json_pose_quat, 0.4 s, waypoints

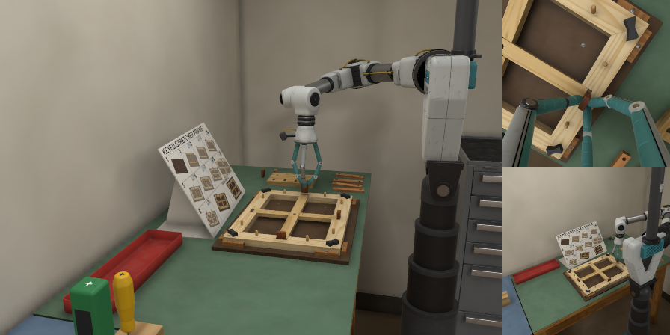R 417 -153 69, 0 8 -100, 1 -100 -8, 7, tips 0 -13 199, 5 6 198, -7 6 198. Base. Camera 163 1333 556, 28 -92 -27, -96 -28 -2
{"arm": {"position": [0.417, -0.153, 0.069], "rotation": [0.042, -0.999, -0.006, 0.002], "gripper": 0.007, "thumb": [0.000, -0.013, 0.199], "index": [0.005, 0.006, 0.198], "middle": [-0.007, 0.006, 0.198]}, "base": [0.000, 0.000, 0.000]}

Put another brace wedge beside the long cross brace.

{"arm": {"position": [0.417, -0.154, 0.057], "rotation": [0.043, -0.999, -0.011, -0.002], "gripper": 0.000, "thumb": [0.000, -0.005, 0.196], "index": [0.001, 0.000, 0.196], "middle": [-0.003, 0.001, 0.196]}}
